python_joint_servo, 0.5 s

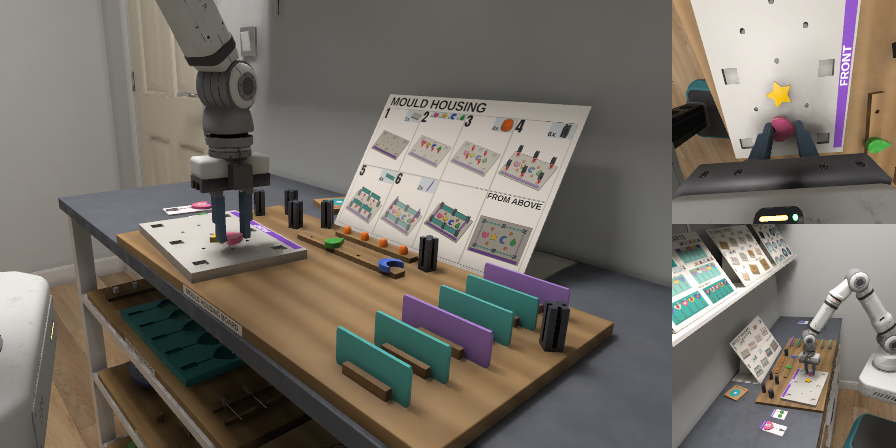R joints -35 24 121 0 35 115, 422 256 62, 0 0 -100, 99 17 0, 30. Torso joints 449. Camera 241 -497 305, 41 86 -29, 90 -43 2
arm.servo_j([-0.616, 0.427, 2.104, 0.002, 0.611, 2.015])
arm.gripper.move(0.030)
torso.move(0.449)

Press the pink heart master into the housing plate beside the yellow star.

arm.servo_j([-0.614, 0.438, 2.110, 0.007, 0.591, 2.012])
arm.gripper.move(0.000)
